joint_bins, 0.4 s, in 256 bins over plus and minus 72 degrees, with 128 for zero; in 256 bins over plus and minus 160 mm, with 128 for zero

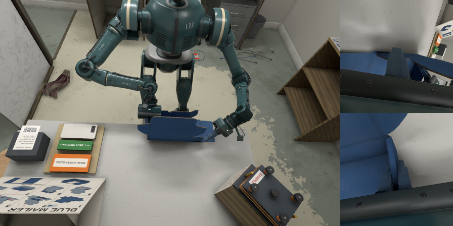R joints 64 36 -89 117 23 -83 86, 485 -101 837, 67 -1 -74, -1 -100 0, 8. L joints 30 35 -20 93 77 -72 31, 543 178 870, 35 -69 -63, 4 -66 75, 0. Torso joints 353. Base. Camera 908 -82 1687, -52 9 -85, 0 99 10

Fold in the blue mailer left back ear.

128 128 128 128 128 128 128 11 120 127 124 134 119 134 129 0 128 128 128 128
